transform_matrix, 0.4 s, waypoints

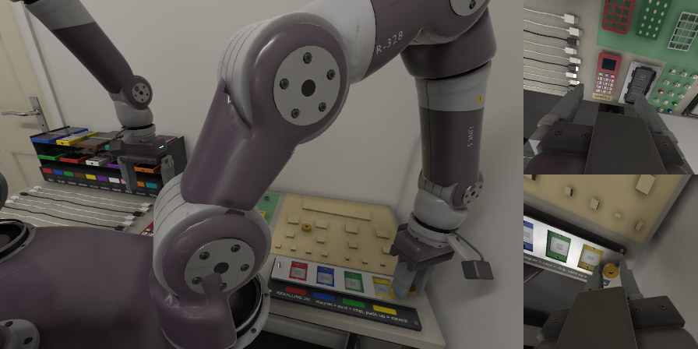R 263 -491 41, 0 1 -100, 53 -85 -1, 33. L 332 92 144, 0 0 -100, 0 -100 0, 94. Base. Camera -128 -286 438, 88 19 -44, 22 -98 1
right matrix: 0.847 0.531 0.003 0.263 0.531 -0.847 0.009 -0.491 0.007 -0.006 -1.000 0.041; gripper: 0.033
left matrix: 1.000 0.000 -0.002 0.332 0.000 -1.000 0.001 0.092 -0.002 -0.001 -1.000 0.144; gripper: 0.094
base: 0.000 0.000 0.000

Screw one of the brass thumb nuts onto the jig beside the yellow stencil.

right matrix: 0.985 0.171 -0.001 0.263 0.171 -0.985 0.002 -0.492 -0.001 -0.002 -1.000 0.041; gripper: 0.015
left matrix: 1.000 0.000 -0.001 0.332 0.000 -1.000 0.001 0.092 -0.001 -0.001 -1.000 0.144
